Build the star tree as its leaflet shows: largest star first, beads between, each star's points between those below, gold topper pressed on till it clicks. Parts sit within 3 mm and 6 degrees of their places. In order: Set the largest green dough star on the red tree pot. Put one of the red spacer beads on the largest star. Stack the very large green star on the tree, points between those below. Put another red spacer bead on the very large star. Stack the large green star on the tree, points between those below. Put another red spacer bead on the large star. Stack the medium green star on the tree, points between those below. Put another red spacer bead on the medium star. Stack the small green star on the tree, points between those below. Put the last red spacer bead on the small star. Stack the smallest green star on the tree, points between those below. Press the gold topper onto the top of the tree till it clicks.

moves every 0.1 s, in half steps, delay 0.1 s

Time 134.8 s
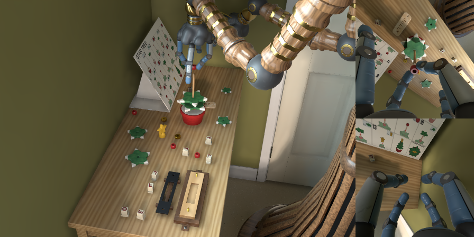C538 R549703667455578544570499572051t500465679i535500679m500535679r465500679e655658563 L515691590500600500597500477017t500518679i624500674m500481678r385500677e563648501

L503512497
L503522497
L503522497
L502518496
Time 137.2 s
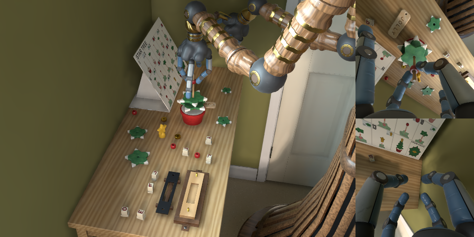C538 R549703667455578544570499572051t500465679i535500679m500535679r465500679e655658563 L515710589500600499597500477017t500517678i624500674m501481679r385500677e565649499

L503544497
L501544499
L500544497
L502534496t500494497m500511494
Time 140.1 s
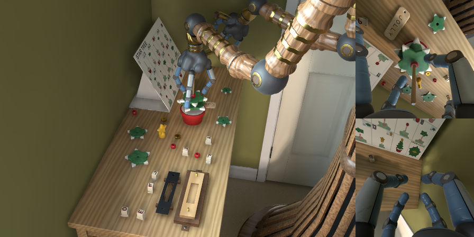C538 R549704667455578544570499572051t500465679i535500679m500535679r465500679e655658563 L515717589500600500597500477065t500543679i642500661m500458679r356500659e566650498

L497398494500500500500i505500496
L480422475507500505500r497500497
L463452453515502511500
L454484439523502517500i501500499
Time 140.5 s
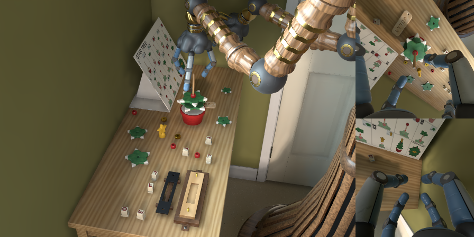C538 R549704667455578544570500572051t500465679i535500679m500535679r465500679e655658563 L513697588498600503597503477065t500543679i645500658m500458679r356500660e565650497

L451502437526502523500
L451514437526502525500
L452520441524502527500
L452526441522502531500
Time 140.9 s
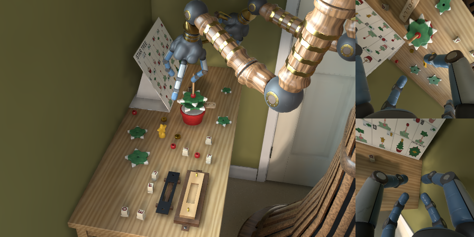C538 R549703667455578544570499572051t500465679i535500679m500535679r465500679e655658563 L501696574481595524594524478065t500543679i646500657m500458679r356500660e579657477

L452528441522502534500
L454530439519502534500
L451536437517500533500
L444542432510500529500
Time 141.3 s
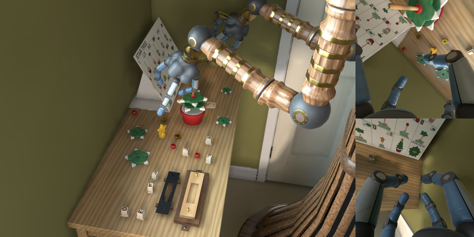C538 R549703667455578544570500572051t500465679i535500679m500535679r465500679e654658563 L490702562461584537586548481065t500543679i646500657m500458679r356500660e594659464

L440548430500500521500
L441552435487500504500
L445554442477500489500
L447550450471500480500
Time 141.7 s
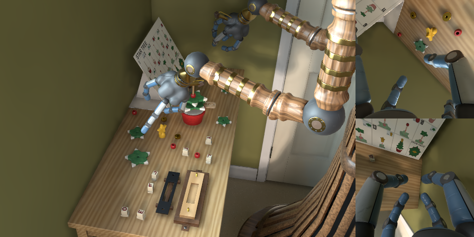C538 R549703667455578544570499572051t500465679i535500679m500535679r465500679e654658563 L477713548454582534581554479065t500543679i646500657m500458679r356500660e592659464

L454550455472500474500
L460550458475502472500
L464554463476502470500
L468556467478502469500
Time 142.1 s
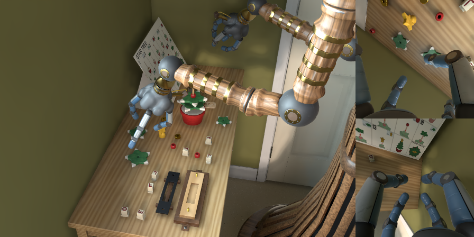C538 R549703667455578544570499572051t500465679i535500679m500535679r465500679e654658563 L467726538472594517589533469065t500543679i646500657m500458679r356500660e575657474

L472560472479502471500
L477564478482502471500
L482564483484504474500
L491550490490502482500
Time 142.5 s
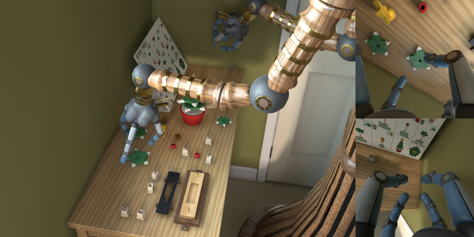C538 R549703667455578544570499572051t500465679i535500679m500535679r465500679e655658563 L462740532494600504593507464065t500543679i646500657m500458679r356500660e555650483

L497534494496500493500
L502516496
L503502497500500500500
hold
